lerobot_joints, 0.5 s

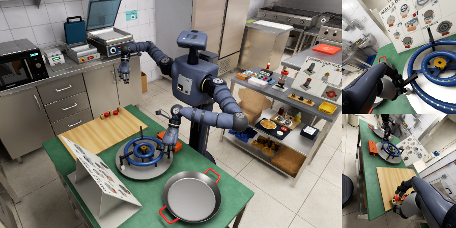R joints 71 109 -51 128 122 -68 -23, 335 -357 1097, 0 0 -100, 71 71 0, 26, tips 15 26 124, 23 67 125, 6 67 126, -10 40 66, -22 39 59. L joints 88 59 -89 123 51 -89 92, 515 255 977, 2 -2 -100, -89 -45 -1, 5, tips 14 -35 125, 24 -56 125, 6 -55 125, -10 -43 56, -22 -42 51. Torso joints 678. Base. Camera 1079 863 1819, -57 -58 -59, -72 69 2
{"right_j1.pos": 70.9, "right_j2.pos": 109.3, "right_j3.pos": -51.4, "right_j4.pos": 128.1, "right_j5.pos": 122.2, "right_j6.pos": -67.5, "right_j7.pos": -23.4, "right_grip.pos": 27, "right_thumb_x.pos": 15.2, "right_thumb_y.pos": 26.4, "right_thumb_z.pos": 124.0, "right_index_x.pos": 23.2, "right_index_y.pos": 67.0, "right_index_z.pos": 125.5, "right_middle_x.pos": 6.1, "right_middle_y.pos": 67.2, "right_middle_z.pos": 125.5, "right_ring_x.pos": -9.7, "right_ring_y.pos": 40.3, "right_ring_z.pos": 65.6, "right_little_x.pos": -21.6, "right_little_y.pos": 39.5, "right_little_z.pos": 59.1, "left_j1.pos": 88.2, "left_j2.pos": 58.6, "left_j3.pos": -89.4, "left_j4.pos": 122.9, "left_j5.pos": 51.3, "left_j6.pos": -89.1, "left_j7.pos": 92.0, "left_grip.pos": 5, "left_thumb_x.pos": 14.5, "left_thumb_y.pos": -35.5, "left_thumb_z.pos": 124.6, "left_index_x.pos": 23.6, "left_index_y.pos": -56.0, "left_index_z.pos": 125.0, "left_middle_x.pos": 6.4, "left_middle_y.pos": -55.3, "left_middle_z.pos": 124.8, "left_ring_x.pos": -10.0, "left_ring_y.pos": -43.2, "left_ring_z.pos": 55.6, "left_little_x.pos": -22.0, "left_little_y.pos": -42.1, "left_little_z.pos": 50.6, "t1.pos": 678.5, "forward.pos": 0.0, "left.pos": 0.0, "turn_left.pos": 0.0}

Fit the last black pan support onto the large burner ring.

{"right_j1.pos": 70.9, "right_j2.pos": 109.3, "right_j3.pos": -51.4, "right_j4.pos": 128.1, "right_j5.pos": 122.2, "right_j6.pos": -67.5, "right_j7.pos": -23.4, "right_grip.pos": 27, "right_thumb_x.pos": 15.3, "right_thumb_y.pos": 26.2, "right_thumb_z.pos": 124.0, "right_index_x.pos": 23.2, "right_index_y.pos": 67.0, "right_index_z.pos": 125.5, "right_middle_x.pos": 6.1, "right_middle_y.pos": 67.2, "right_middle_z.pos": 125.5, "right_ring_x.pos": -9.8, "right_ring_y.pos": 40.3, "right_ring_z.pos": 65.7, "right_little_x.pos": -21.4, "right_little_y.pos": 39.4, "right_little_z.pos": 58.5, "left_j1.pos": 87.6, "left_j2.pos": 58.6, "left_j3.pos": -89.6, "left_j4.pos": 122.8, "left_j5.pos": 50.6, "left_j6.pos": -88.8, "left_j7.pos": 92.2, "left_grip.pos": 0, "left_thumb_x.pos": 14.5, "left_thumb_y.pos": -49.9, "left_thumb_z.pos": 119.6, "left_index_x.pos": 22.5, "left_index_y.pos": -49.3, "left_index_z.pos": 122.5, "left_middle_x.pos": 5.7, "left_middle_y.pos": -46.8, "left_middle_z.pos": 120.4, "left_ring_x.pos": -10.2, "left_ring_y.pos": -43.5, "left_ring_z.pos": 55.6, "left_little_x.pos": -21.3, "left_little_y.pos": -41.2, "left_little_z.pos": 51.0, "t1.pos": 678.5, "forward.pos": 0.0, "left.pos": 0.0, "turn_left.pos": 0.0}
